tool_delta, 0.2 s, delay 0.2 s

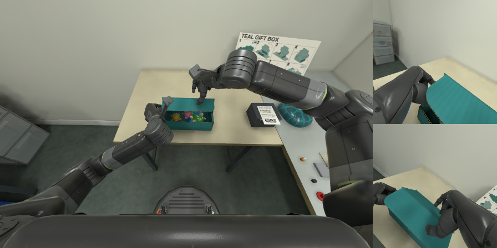R 40 350 382, -25 97 2, -23 -8 97, 35, tips 15 12 124, 15 81 125, 6 43 74, -10 40 66, -22 39 59. L -109 438 395, 32 63 71, 87 10 -48, 0, tips 17 -38 124, 19 -53 126, 7 -45 63, -10 -43 56, -22 -41 51. Base. Head 0 52. Camera 555, 0 82 57, 100 0 0

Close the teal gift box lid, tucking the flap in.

R497499512500500500501t500500500i500500500m500500499r500500499l500500500 L500500500500500500501t499486495i501515494m500500500r500500500l500500500 B500500500
